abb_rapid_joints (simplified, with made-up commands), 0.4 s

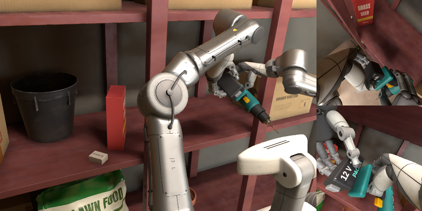R joints 134 95 -85 125 95 -60 66, 536 -239 247, 35 33 -88, 92 7 39, 35, tips 14 22 134, 22 74 135, 6 74 135, -11 73 132. L joints 144 30 -75 67 132 -98 161, 495 -173 286, 8 -72 -69, -23 -69 69, 50, tips 13 -16 134, 25 -81 135, 6 -82 135, -11 -83 132. Torso joints 850. Camera -264 486 612, 82 -42 -39, -44 -89 4
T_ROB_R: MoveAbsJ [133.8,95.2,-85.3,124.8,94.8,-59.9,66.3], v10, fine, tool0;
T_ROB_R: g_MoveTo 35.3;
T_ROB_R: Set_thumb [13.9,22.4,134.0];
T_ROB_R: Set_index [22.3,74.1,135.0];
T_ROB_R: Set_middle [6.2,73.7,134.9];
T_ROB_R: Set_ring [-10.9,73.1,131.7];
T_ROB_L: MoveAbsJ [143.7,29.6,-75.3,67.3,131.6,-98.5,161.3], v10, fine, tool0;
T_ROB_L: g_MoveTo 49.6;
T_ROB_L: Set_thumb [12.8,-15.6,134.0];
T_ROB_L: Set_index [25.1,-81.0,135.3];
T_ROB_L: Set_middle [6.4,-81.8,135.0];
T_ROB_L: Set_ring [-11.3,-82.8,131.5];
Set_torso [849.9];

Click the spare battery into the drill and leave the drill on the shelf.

T_ROB_R: MoveAbsJ [134.3,94.8,-85.1,124.5,95.2,-61.0,65.7], v10, fine, tool0;
T_ROB_R: g_MoveTo 20.6;
T_ROB_R: Set_thumb [25.9,76.3,107.1];
T_ROB_R: Set_index [21.5,46.6,125.1];
T_ROB_R: Set_middle [6.1,59.0,128.3];
T_ROB_R: Set_ring [-10.4,67.4,129.7];
T_ROB_L: MoveAbsJ [143.4,29.5,-75.2,67.8,131.4,-97.5,161.7], v20, fine, tool0;
T_ROB_L: g_MoveTo 34.8;
T_ROB_L: Set_thumb [18.8,-68.5,113.2];
T_ROB_L: Set_index [22.8,-50.1,125.5];
T_ROB_L: Set_middle [6.3,-65.1,130.6];
T_ROB_L: Set_ring [-11.3,-75.0,130.3];
